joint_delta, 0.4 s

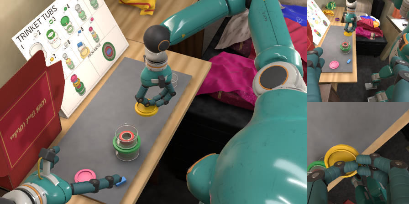R joints 77 95 -68 125 -86 77 7, 375 -338 106, 1 1 -100, -75 -67 -1, 0, tips 0 -8 129, 12 5 131, -12 5 131. L joints 56 45 -5 111 -64 87 -120, 394 77 305, -18 -89 -43, -98 16 7, 126, tips 0 75 145, 12 -74 147, -12 -74 147. Torso joints 461. Base. Camera 80 581 1048, 22 -68 -70, -95 -32 1

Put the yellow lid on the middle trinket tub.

R572373530532507585579501t500505497i500495497m500495497 B500500500
